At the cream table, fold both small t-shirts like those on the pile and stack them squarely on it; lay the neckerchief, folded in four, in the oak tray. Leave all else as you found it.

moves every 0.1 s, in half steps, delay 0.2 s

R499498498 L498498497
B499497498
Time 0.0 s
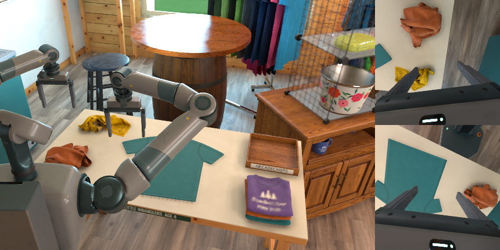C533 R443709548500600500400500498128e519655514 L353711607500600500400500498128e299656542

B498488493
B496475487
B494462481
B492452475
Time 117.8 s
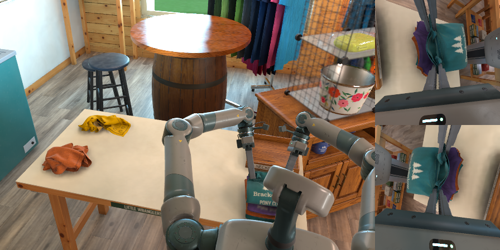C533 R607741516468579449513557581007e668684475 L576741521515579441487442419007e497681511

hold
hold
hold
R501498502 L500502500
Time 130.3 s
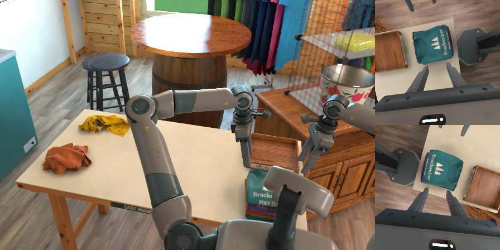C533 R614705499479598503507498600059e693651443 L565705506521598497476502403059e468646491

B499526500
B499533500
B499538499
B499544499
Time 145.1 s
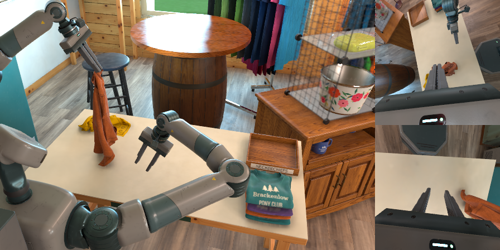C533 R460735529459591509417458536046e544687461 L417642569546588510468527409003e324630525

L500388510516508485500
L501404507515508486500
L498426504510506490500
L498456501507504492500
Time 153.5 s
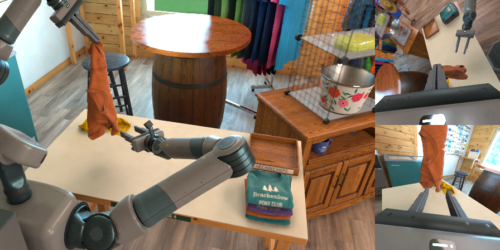C533 R444705551440525576578501562056e539652444 L418615572558579516465543416003e337622517

R453488508500538500500e406416578
R449488512500544500500e390422593
R446488512499544498500e382434599
R446488512499544498500e373448601
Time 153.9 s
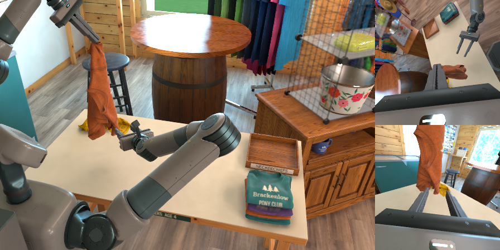C533 R438703552454525585588501547056e528639453 L417615571558579516465543416003e336621517

R451490508500540497500e384466595
R459492506502534499500e407488582
R471494502502522499500e441502558
R486496501501512502500
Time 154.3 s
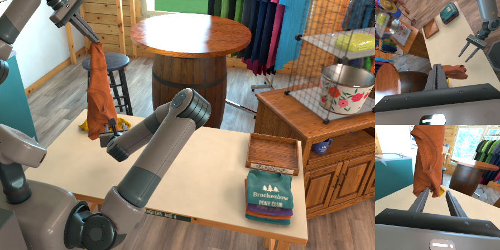C533 R429701554478526594597500523056e507628469 L417615572559579516465543416003e336621517

hold
hold
R499498498500500500500
hold
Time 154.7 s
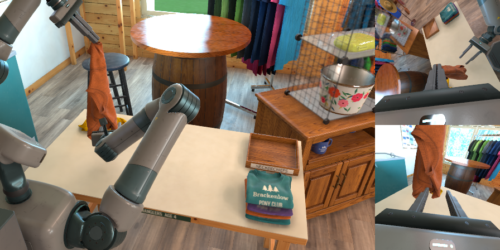C533 R426701555485526595599500515056e499628476 L417615572559579516465543416003e336621517

hold
hold
R500498497
hold
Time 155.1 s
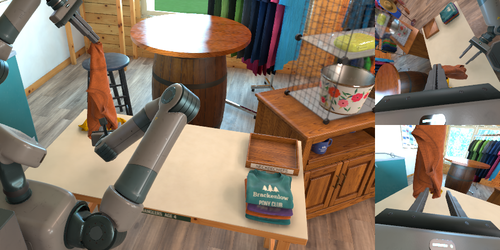C533 R426701555485526595599500516056e499628477 L417615572559579516465543416003e336621517

R499498498
R498500507e506514508
R496502518e512526516
R495506532e518540527
R492508542e510538530
R491512547
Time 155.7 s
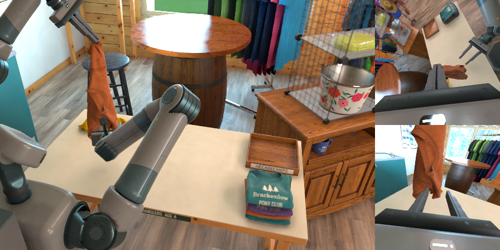C533 R426701556485526595599500516056e500630477 L417615572559579516466543416003e336622517

R490510549
R488510550
R490508549
R492508542
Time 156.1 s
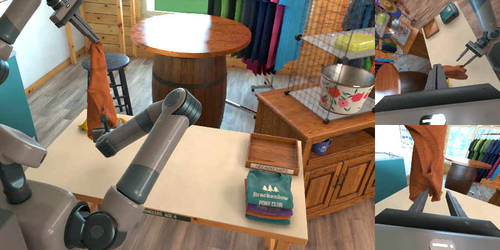C533 R425703564485526595599500515056e500635482 L417615572559579516465543416003e337622517

R493506531
R497504515
hold
R499498498
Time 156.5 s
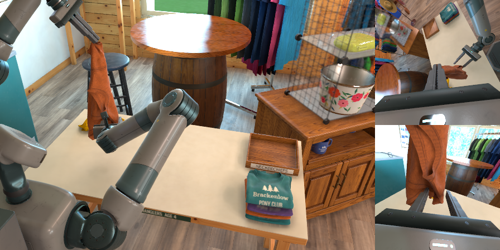C533 R423705572485526595599500515056e499638486 L417615572559579516465543416003e337622517

hold
hold
hold
hold
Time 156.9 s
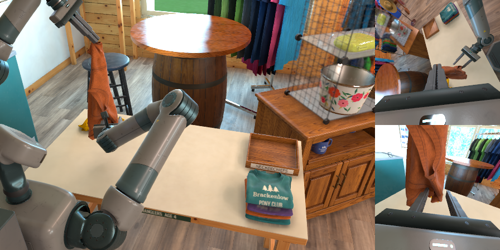C533 R423705573485526595599500516056e498638487 L417615572559579516465543416003e337622517

hold
R499496498500498500484
R499496498502498499469
hold
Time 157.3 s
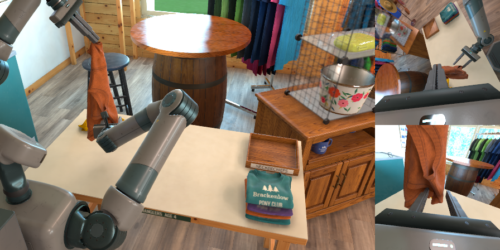C533 R423705573485526595599500516056e498638487 L417615572559579516465543416003e337622517

hold
hold
R499498498500500500490
R499498498500500500490
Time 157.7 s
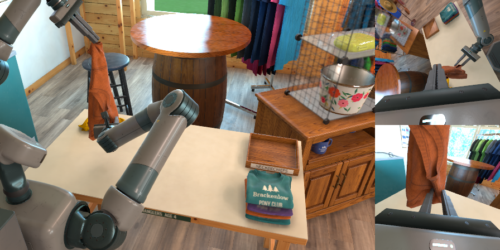C533 R423705573484525595599500516025e499639486 L417615572559579516465543416003e337622517

R499498498500500500496
hold
hold
hold
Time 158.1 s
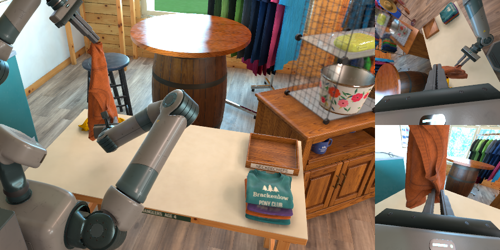C533 R423705574484526595599500516011e499639487 L417615572559579516465543416003e337622517

R500498497500500500494
R500498497500500500494
hold
R499498498
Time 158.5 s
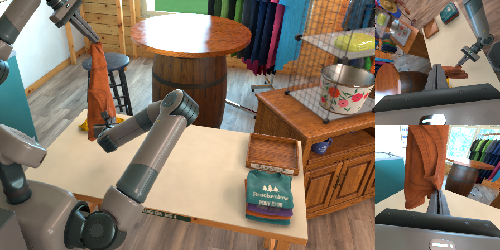C533 R423705574484526595599500516002e499639487 L417615572559579516465543416003e337622517

hold
hold
hold
hold
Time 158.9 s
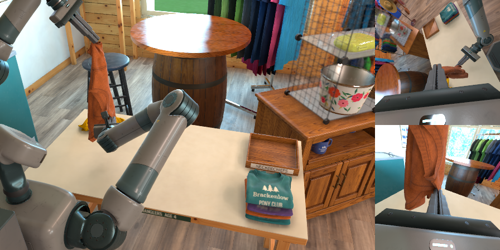C533 R423705574484526595599500516002e499638486 L417615572559579516465543416003e337622517

hold
hold
hold
hold
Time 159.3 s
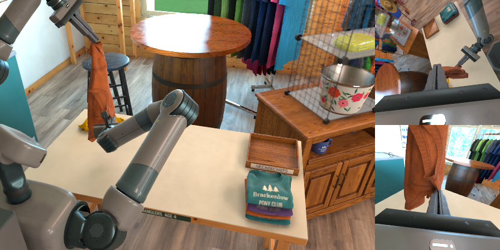C533 R423705574484526595599500516002e499639487 L417615572559579516465543416003e337622517

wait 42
R505496494500494500500 L493498498
R511494489500484500500 L487498500
R521490481500474500500e590530453 L477496500500498500500
R528486478500466500500e618550437 L472496499
R533482474500460500500e624556422 L467496500500498497500
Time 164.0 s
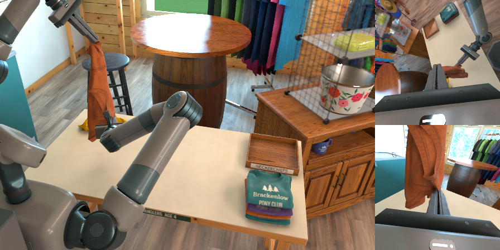C533 R424705573479526594598500522002e502639485 L416615572559579516466543416003e336622517

R536480475500458500500 L466498499500498497500
R535478473500456500500 L464498500
R536476475500456500500 L462498499499498498500
R537474476500456500500 L460500498
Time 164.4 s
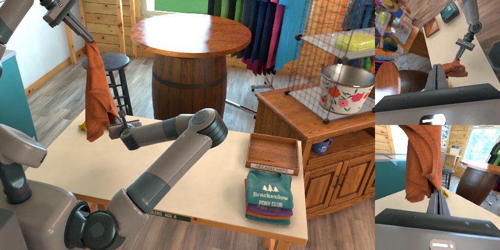C533 R430702569458526587590500543002e521647472 L410615572559579517467543416003e330622518

R538472478500458500500 L461504495499498498500
R538470478500458500500 L461506495
R538468478500458500500 L458508495500498497500e450510504
R540466477500458500500 L457510493e447510500
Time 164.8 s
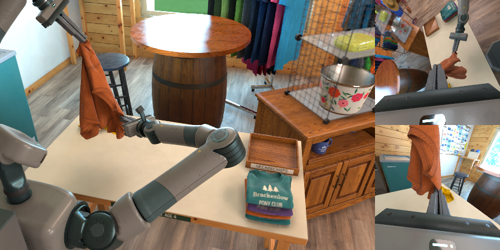C533 R437698565437526573576500565002e535654458 L404615572559579517469543415003e324623518

R540462474499458498500 L455514492499498498500
R542452473496458495500 L451518492499498498500
R545446470494460489500 L451520492498496497500
R547436469493460488500 L448526492
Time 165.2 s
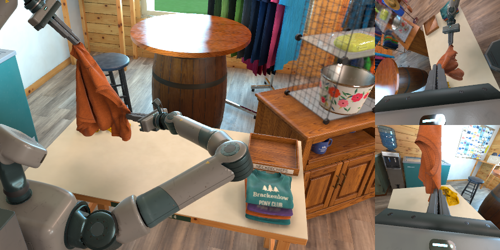C533 R444692561421527555557500582002e541662452 L397617572560578518470543415003e314625518

R545432467492462483500 L449530489499498496500
R541428468496470478500 L453534488500498497500
R535428470501478472500 L460536488500498497500
R528428471506486465500 L465538487499496498500
